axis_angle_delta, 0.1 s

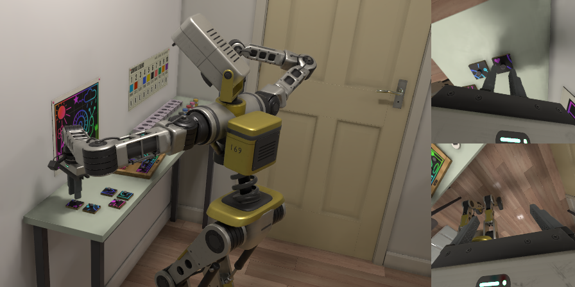R 269 -300 257, 0 0 -100, 0 -100 0, 110. L 328 418 49, 0 0 -100, 100 -8 0, 26. Base. Camera -942 1292 904, 57 -72 -39, -76 -65 9

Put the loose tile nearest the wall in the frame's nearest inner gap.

right position: 0.0 0.0 0.0
left position: 0.1 0.1 -0.9; rotation: 0.36 0.27 -0.89 0.5
